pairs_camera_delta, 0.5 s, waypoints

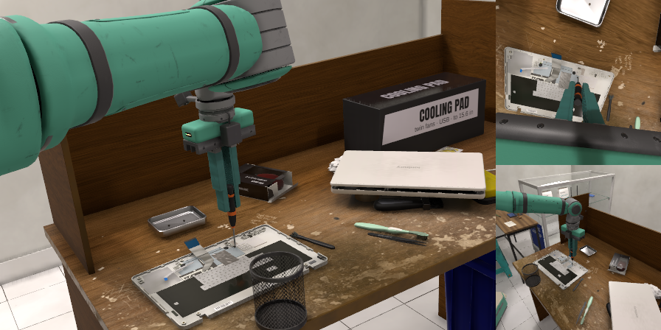R -36 70 1151, 11 93 34, 77 -30 57, 14. Camera 1323, -9 -93 -36

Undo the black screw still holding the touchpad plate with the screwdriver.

position x=-2 y=+4 z=-4 rotation rx=-6.4 ry=-63.7 rz=-24.7 grip=-9
